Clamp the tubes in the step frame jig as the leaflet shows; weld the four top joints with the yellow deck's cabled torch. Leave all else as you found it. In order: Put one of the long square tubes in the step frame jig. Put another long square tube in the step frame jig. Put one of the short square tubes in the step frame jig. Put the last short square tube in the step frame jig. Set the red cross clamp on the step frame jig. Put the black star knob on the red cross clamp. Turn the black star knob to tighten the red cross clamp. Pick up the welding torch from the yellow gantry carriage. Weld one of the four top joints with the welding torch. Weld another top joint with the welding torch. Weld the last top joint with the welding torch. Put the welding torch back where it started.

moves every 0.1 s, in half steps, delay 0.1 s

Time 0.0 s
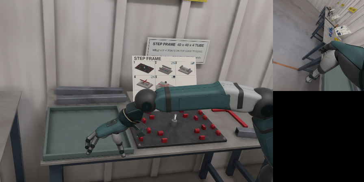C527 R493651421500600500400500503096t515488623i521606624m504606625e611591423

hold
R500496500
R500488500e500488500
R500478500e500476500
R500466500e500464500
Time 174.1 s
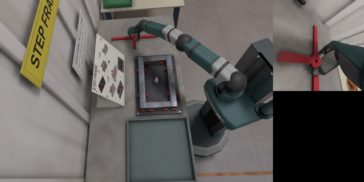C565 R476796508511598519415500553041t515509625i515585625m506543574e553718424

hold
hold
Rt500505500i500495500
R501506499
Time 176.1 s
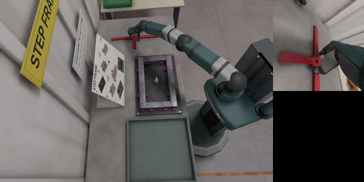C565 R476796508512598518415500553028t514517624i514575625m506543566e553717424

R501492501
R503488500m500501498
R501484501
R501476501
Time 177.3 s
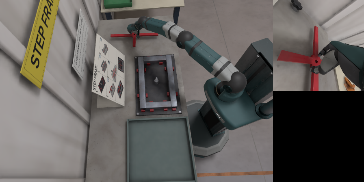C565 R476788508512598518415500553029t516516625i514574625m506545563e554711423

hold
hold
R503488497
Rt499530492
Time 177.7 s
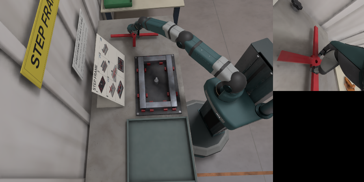C565 R476788508512598518415500553029t516516625i514574625m506545563e554711423

hold
hold
R501470499
R501452499
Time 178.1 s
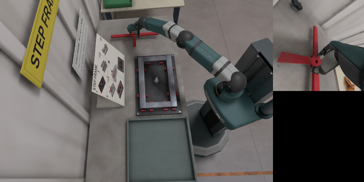C565 R476785508512598518415500553029t514516624i514574625m506545563e554709423

R501436499
R503434497
R503430497
R506430494
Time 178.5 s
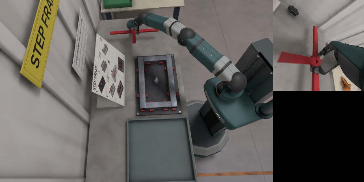C565 R476775508511598518415500553029t514516624i514574625m506545563e555702422

R513436485
R523442475
R538452458
R551462446
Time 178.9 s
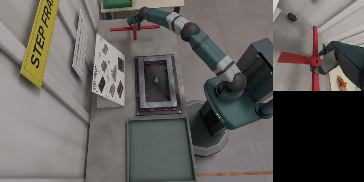C565 R482764502511598518415500553029t514516624i514574625m506545563e558687418

R559476435499502499500
R562486432
R564492431
R564494431
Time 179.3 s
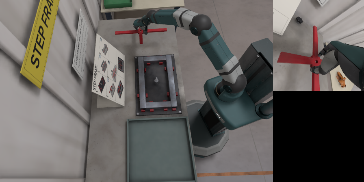C565 R493763490511598518415500553029t514516624i514574625m506545563e566669410

R565494429
R565494429
R564494431
R564494431
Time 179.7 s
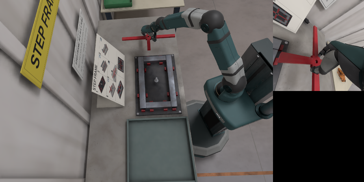C565 R506763475511598518415500553029t514516624i514574625m506545563e574657402

R564494431
R564494431
R562496432
R562496432499502499500
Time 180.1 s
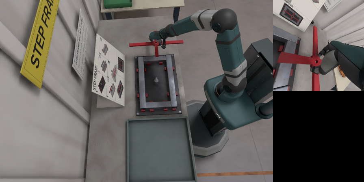C565 R519764461511598518415500553029t514516624i514574625m506545563e581649393

R561496436
R557496440t499530492i505471491
R545496452
R533494463
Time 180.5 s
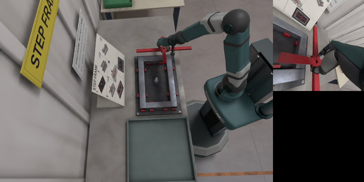C565 R532764448511598518416500554029t512516624i515575625m506545563e588644385

R519494479
R507494493499500499500
Rt503530492
R501492501
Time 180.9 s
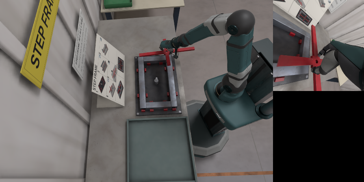C565 R533765446512598517416501554029t511517624i515575625m506545563e590643384

hold
B500500505
B500500515
B500500527
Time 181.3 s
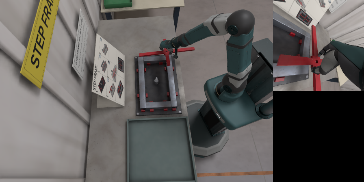C565 R532764445512598517415501553029t512517624i515575625m506545563e590643383

R500492497 B500500538
Rt504530492 B500500547
B500500556
B500500564
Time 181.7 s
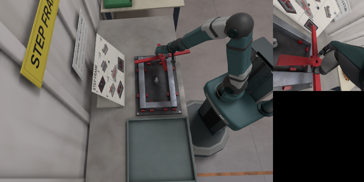C565 R521764430509598519408501539029t513516624i515575625m506545563e587643379

R500492497 B500500571
B500500576
B500500580
B500500583
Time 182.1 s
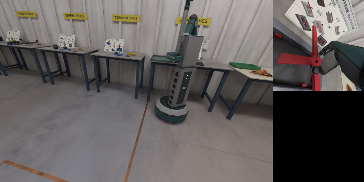C528 R732582758518598490542501591029t514516624i515575625m506545563e679460693

B500500583
B500500582
B500500580
B500500576
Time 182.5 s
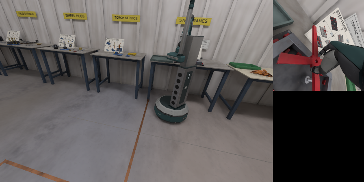C528 R709582769520598494522501598029t514516624i515575625m506545563e670460695

B500500570
B500500564
B500500556
B500500547
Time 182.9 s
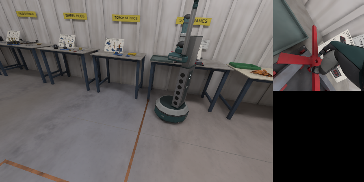C528 R687582776521598498503501600029t514516624i515575625m506545563e662460695

R501492498 B500500537
B500500526
B500500515
R503492499 B499500506
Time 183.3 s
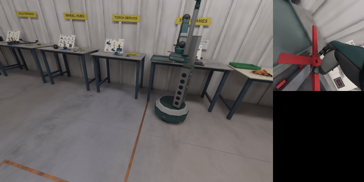C528 R677582777521598500495501600029t514516624i515575625m506545563e659460695

B495500502
B490500503
B483500506
B476500509
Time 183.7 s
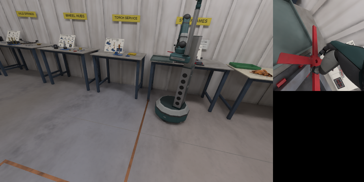C528 R680582775521598500494501600029t514516624i515575625m506545563e662460693

B469500510
B464500513
Rt503530492 B458499515
B452499518
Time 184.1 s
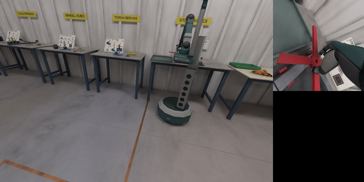C528 R688582766521598501490501599029t514516624i515575625m506545563e673460684

B447499518
B443499519
B439499521
R498492499 B435499522
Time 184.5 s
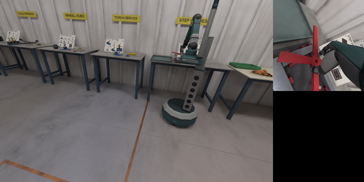C528 R702582754521598502484501599029t515516624i515575625m506545563e691460672

R499492497 B431498524
B428498526
B426498525
B425498524
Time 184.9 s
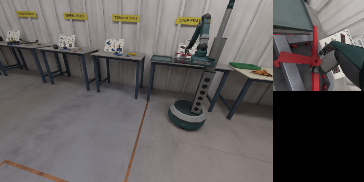C528 R717582741521598504478501597029t515516624i515575625m506545563e714460657

B424498526
B424498526
B424498526
B424498526
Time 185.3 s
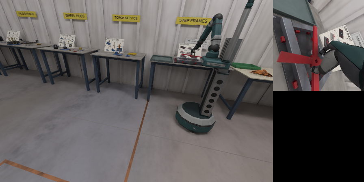C528 R737582727520598505470501595029t515516624i515575625m506545563e740460643

B425498526
B427498525
B430498524
B433498523
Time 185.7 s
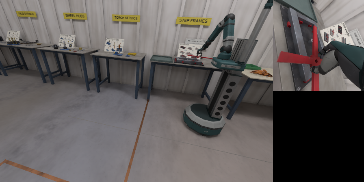C528 R757582716520598507463501593029t515516624i515575625m506545563e767460632

B437499521
B440499519
B444499519
B449499519
